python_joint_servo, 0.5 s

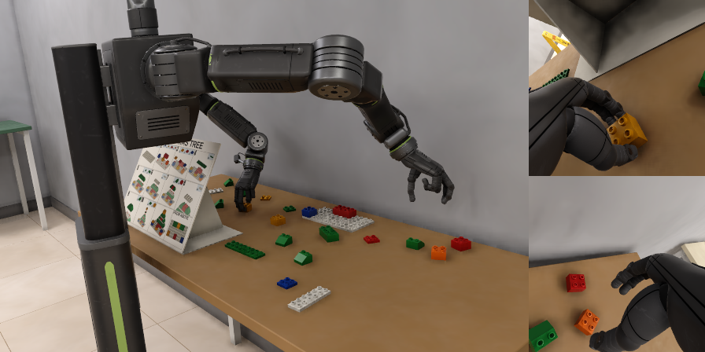R joints 91 45 -120 89 50 -64 105, 594 -308 136, -1 0 -100, 75 -66 -1, 56, tips 13 5 105, 20 73 106, 6 74 105, -8 34 55, -18 33 50. L joints 67 56 -111 96 114 -60 -114, 333 241 18, -1 0 -100, 74 68 0, 26, tips 13 -18 104, 21 -56 105, 6 -57 105, -9 -35 48, -18 -34 43. Torso joints 767. Base. Camera -147 -1202 506, 35 90 -25, 92 -38 -8
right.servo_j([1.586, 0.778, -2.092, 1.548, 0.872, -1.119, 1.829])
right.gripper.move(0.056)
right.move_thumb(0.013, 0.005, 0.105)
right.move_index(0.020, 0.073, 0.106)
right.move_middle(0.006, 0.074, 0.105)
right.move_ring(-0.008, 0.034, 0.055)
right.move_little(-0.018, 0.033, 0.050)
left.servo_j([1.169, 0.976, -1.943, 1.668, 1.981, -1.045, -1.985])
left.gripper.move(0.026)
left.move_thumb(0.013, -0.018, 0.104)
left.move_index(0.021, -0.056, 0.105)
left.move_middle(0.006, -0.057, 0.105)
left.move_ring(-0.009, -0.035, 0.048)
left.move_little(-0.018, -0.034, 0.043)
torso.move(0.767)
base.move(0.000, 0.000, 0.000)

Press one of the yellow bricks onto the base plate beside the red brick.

right.servo_j([1.443, 0.735, -2.134, 1.349, 0.813, -0.957, 1.879])
right.move_thumb(0.012, 0.004, 0.105)
right.move_index(0.020, 0.074, 0.106)
right.move_little(-0.017, 0.033, 0.050)
left.servo_j([1.168, 0.975, -1.943, 1.667, 1.981, -1.044, -1.985])
left.gripper.move(0.011)
left.move_thumb(0.015, -0.044, 0.096)
left.move_index(0.019, -0.043, 0.102)
left.move_middle(0.005, -0.044, 0.100)
left.move_ring(-0.009, -0.035, 0.047)
